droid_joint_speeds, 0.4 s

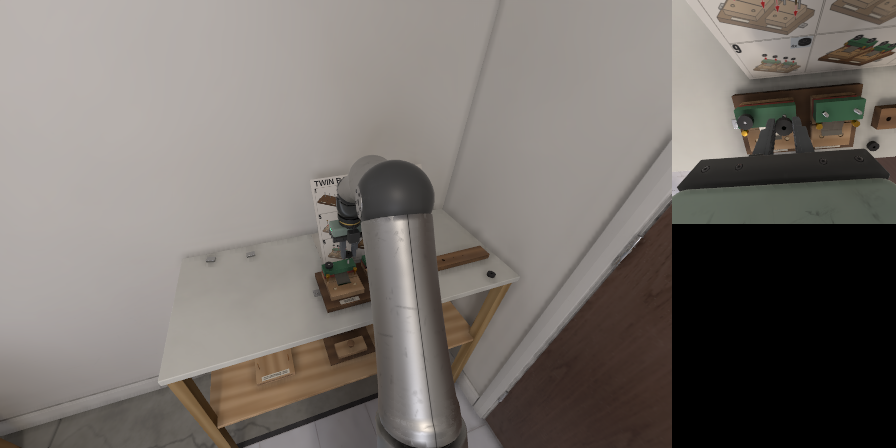R joints 9 34 -2 89 2 56 -11, 598 -106 105, 1 0 -100, -1 -100 0, 23. Torso joints 451. Base. Camera 16 123 677, 77 -25 -59, -31 -95 0

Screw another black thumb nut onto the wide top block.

[0.00, 0.02, 0.00, 0.00, 0.00, -0.02, 0.00, 0.87, 0.000, 0.000, 0.000, 0.000]
